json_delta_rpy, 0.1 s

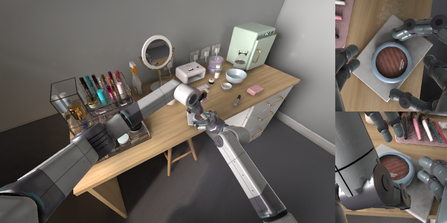R 738 34 28, 65 65 -39, 74 -66 13, 82, tips 0 -50 146, 12 48 147, -12 48 147. L 752 43 47, 44 -27 -85, -62 -78 -8, 96, tips 0 57 145, 12 -55 147, -12 -56 146. Camera 183 26 621, 67 24 -70, 29 -96 -5

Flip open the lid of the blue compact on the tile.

{"right": {"position": {"x": 2.4, "y": 2.4, "z": -1.5}, "grip": 0.67, "index": {"index_x": 0.0, "index_y": 1.1, "index_z": 0.0}, "middle": {"middle_x": 0.0, "middle_y": 1.1, "middle_z": 0.0}}}
